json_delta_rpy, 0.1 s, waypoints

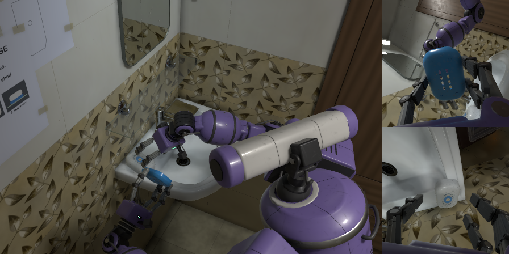R 607 -334 936, 52 -2 -86, 42 88 23, 102. L 517 -186 984, -11 -89 44, -62 -29 -73, 82. Camera 83 570 1960, 29 -71 -64, -91 -42 5

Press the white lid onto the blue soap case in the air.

{"right": {"position": {"x": 10.3, "y": 0.6, "z": -4.9}, "rotation": {"roll": -12.2, "pitch": -2.7, "yaw": 7.3}}, "left": {"position": {"x": 2.5, "y": 9.7, "z": -0.7}, "rotation": {"roll": -0.8, "pitch": 0.6, "yaw": 1.0}, "grip": 0.43}}
